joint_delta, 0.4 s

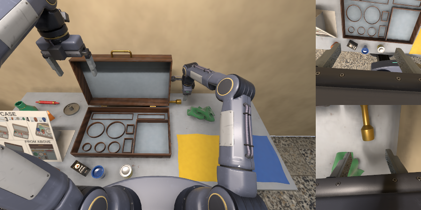R joints 1 68 9 51 -35 59 -71, 681 -171 112, 14 0 -99, 99 -1 14, 68. L joints -5 13 3 70 -21 99 5, 448 283 481, 0 0 -100, 0 -100 0, 110. Torso joints 593. Base. Head 0 52. Camera 49 0 800, 62 0 -79, 0 -100 0

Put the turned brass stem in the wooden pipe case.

R499507499497499497502497 B500500500
